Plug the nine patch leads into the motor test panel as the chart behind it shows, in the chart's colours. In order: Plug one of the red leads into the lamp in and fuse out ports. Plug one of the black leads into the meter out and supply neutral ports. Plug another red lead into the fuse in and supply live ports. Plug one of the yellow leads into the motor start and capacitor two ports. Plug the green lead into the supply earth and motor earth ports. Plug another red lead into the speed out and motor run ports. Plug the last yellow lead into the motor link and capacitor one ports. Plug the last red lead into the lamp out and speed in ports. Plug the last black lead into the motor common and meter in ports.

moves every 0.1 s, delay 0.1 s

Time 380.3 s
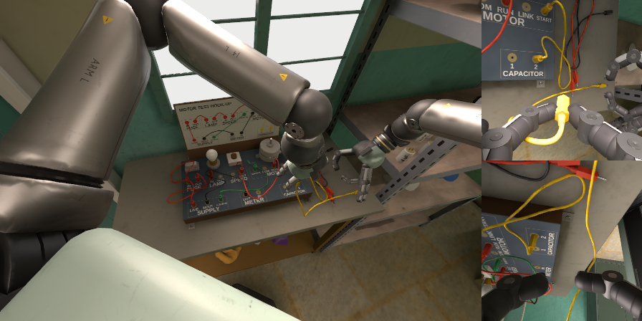C550 R590637344445582488538513409021t500479629i523602629m500519631r477603629e614541277 L556614333538584539588454514005t500513644i523413641m500490646r477421645e469520333 E522550

R531513501501503481500e492505507
R530513500501503482500e494508506
R530515499501503482500e493511506
R529515500501503482500e495513506
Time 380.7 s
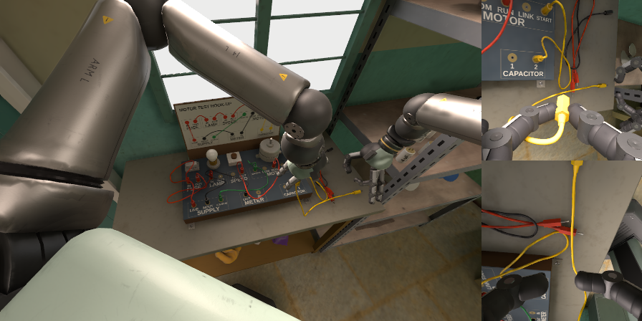C550 R604643345468594492537504407021t500479629i523602629m500519631r477603629e612542279 L556614333538584539588454514005t500513644i523413641m500490646r477421645e469520333 E522550

R526518500502503482500e497517504
R525520500502503481500e497518505
R521521500502504481500e496519505
R515521500503504482500e496519504
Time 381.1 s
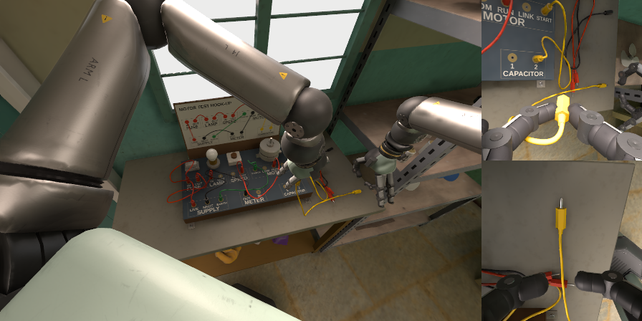C550 R617651346493600495532497405021t500479629i523602629m500519631r477603629e612547280 L556614333538584539588454514005t500513644i523413641m500490646r477421645e469520333 E522550

R511521499503503482500
R508518500503503483500
R504521498502502489500
R502519499
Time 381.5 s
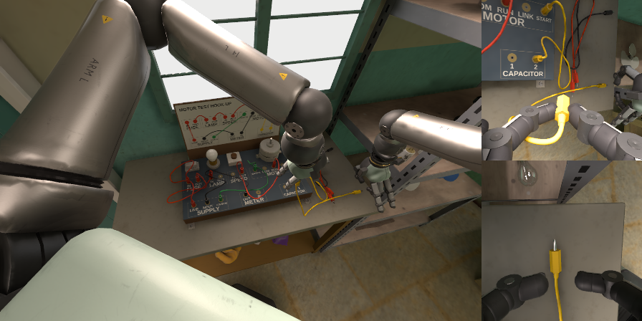C550 R623661346521598498526493404021t500479629i523602629m500519631r477603629e610555282 L556614333538584539588454514005t500513644i523413641m500490646r477421645e469520333 E522550

R502510500
R500503499
hold
hold
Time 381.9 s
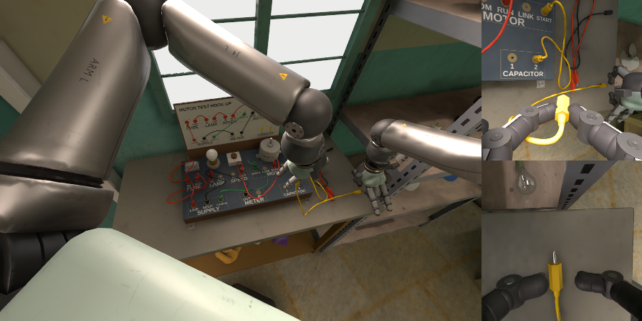C550 R624666346522598499525493404021t500479629i523602629m500519631r477603629e609557282 L556614333538584539588454514005t500513644i523413641m500490646r477421645e469520333 E522550

hold
R498505500500501500500
R498511502500502499500
R499514501e490519503
R499512500e493518501
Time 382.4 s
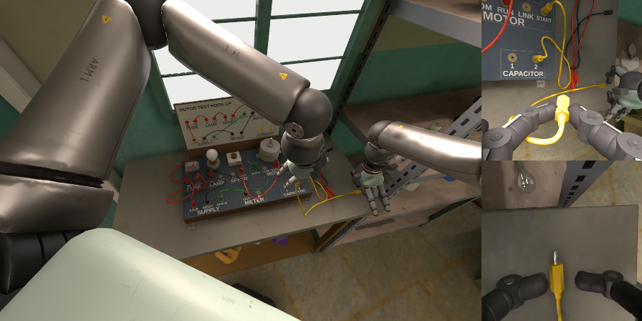C550 R624668347522597498524493403021t500479629i523602629m500519631r477603629e607559283 L556614333538584539588454514005t500513644i523413641m500490646r477421645e469520333 E522550

R499509498
R499505499
R499502498
hold
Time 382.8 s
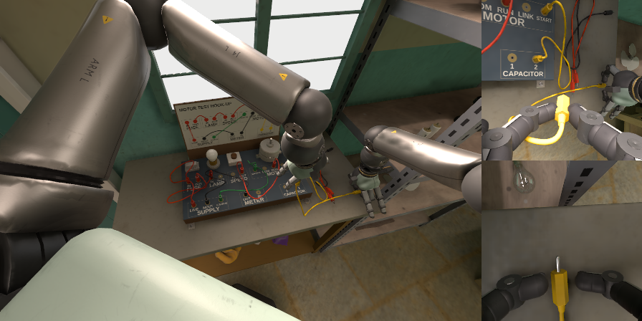C550 R624673347523597498524493403021t500479629i523602629m500519631r477603629e606564284 L556614333538584539588454514005t500513644i523413641m500490646r477421645e469520333 E522550

hold
R500499499t500502500m500498500
Rt500505500m500495500
Rm500495500
Rt500504500m500495500
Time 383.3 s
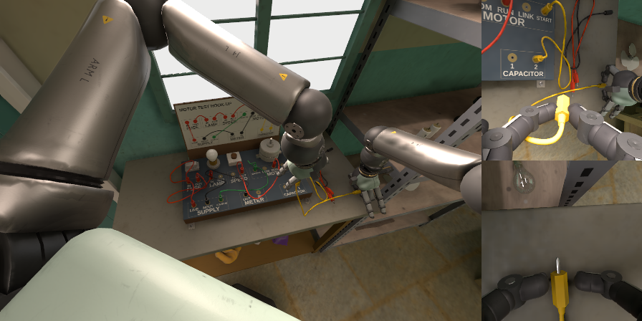C550 R624673347523597498523493403018t500481629i523602629m500517631r477603629e606564283 L556614333538584539588454514005t500513644i523413641m500490646r477421645e469520333 E522550

Rt500503500m500495500
Rt500503500m500495500
Rt500504500m500495500
Rt500500498i500499501m500498498
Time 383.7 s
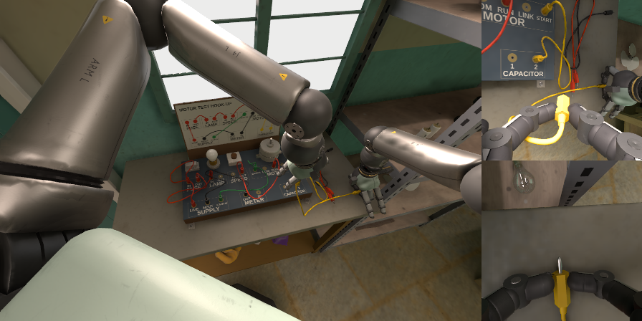C550 R624673347523597498523493403008t500485630i523602629m500511631r477603629e606564283 L556614333538584539588454514005t500513644i523413641m500490646r477421645e469520333 E522550

Rt500502497i500495504m500495496r500497503
Ri500494505r500494505
Rt500504498i500494505m500494497r500494505
R499496499i500494505m500495498r500494505
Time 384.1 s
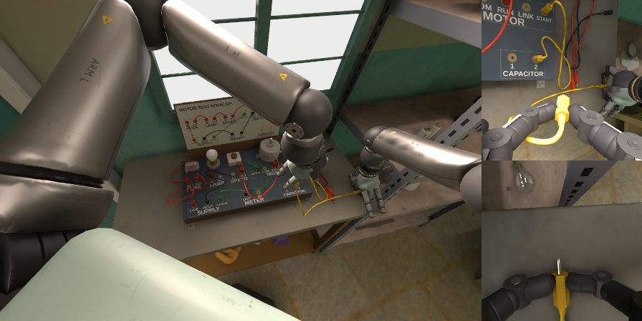C550 R624673347523597498523493403008t500485628i523598633m500511630r477599632e606564283 L556614333538584539588454514005t500513644i523413641m500490646r477421645e469520333 E522550

R499493498i500494505r500494505
R499490498i500494504
R499490498i500497502r500498502
R499489499
